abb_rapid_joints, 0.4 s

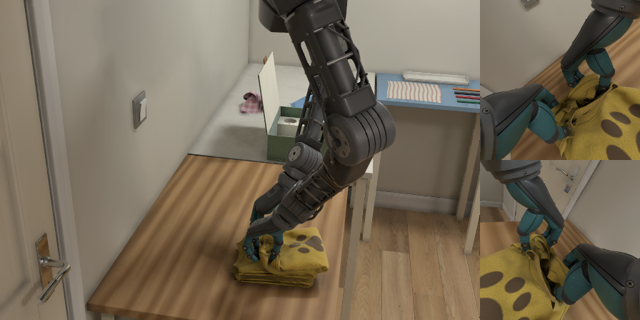R joints -31 16 -55 75 106 32 -86, 33 -25 77, -7 5 -100, 94 34 -5, 21, tips 15 29 124, 21 65 125, 4 65 125, -12 62 121. L joints -31 23 -54 80 110 26 -90, 46 70 77, -7 -5 -100, -91 41 5, 20, tips 15 -30 124, 21 -65 125, 4 -65 125, -13 -65 121. Torso joints 744. Base. Camera 74 1349 965, 3 -90 -44, -100 -4 2
T_ROB_R: MoveAbsJ [-31.1,16.2,-55.4,75.4,106.0,31.7,-86.1], vmax, fine, tool0;
T_ROB_R: g_MoveTo 20.9;
T_ROB_R: Set_thumb [15.1,29.3,123.9];
T_ROB_R: Set_index [20.9,65.0,125.0];
T_ROB_R: Set_middle [4.3,65.3,124.6];
T_ROB_R: Set_ring [-12.1,62.5,121.5];
T_ROB_L: MoveAbsJ [-31.0,23.1,-53.7,79.9,109.8,26.5,-89.9], vmax, fine, tool0;
T_ROB_L: g_MoveTo 20.3;
T_ROB_L: Set_thumb [15.3,-29.6,124.3];
T_ROB_L: Set_index [20.9,-64.7,125.2];
T_ROB_L: Set_middle [3.9,-65.2,125.0];
T_ROB_L: Set_ring [-12.5,-65.2,121.4];
Set_torso [744.1];
Set_base [0.0,0.0,0.0];

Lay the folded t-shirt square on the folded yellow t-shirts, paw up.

T_ROB_R: MoveAbsJ [-29.7,16.5,-57.8,72.8,94.4,34.4,-74.3], vmax, fine, tool0;
T_ROB_R: g_MoveTo 38.1;
T_ROB_R: Set_thumb [15.4,19.6,124.2];
T_ROB_R: Set_index [20.8,74.0,125.0];
T_ROB_R: Set_middle [4.3,74.4,125.3];
T_ROB_R: Set_ring [-12.5,74.4,121.8];
T_ROB_L: MoveAbsJ [-30.2,22.7,-54.9,77.2,94.8,28.4,-75.7], vmax, fine, tool0;
T_ROB_L: g_MoveTo 37.7;
T_ROB_L: Set_thumb [15.0,-19.8,124.0];
T_ROB_L: Set_index [20.9,-74.2,125.3];
T_ROB_L: Set_middle [3.8,-74.1,125.1];
T_ROB_L: Set_ring [-12.5,-74.5,121.5];
Set_base [-0.1,-0.2,0.0];
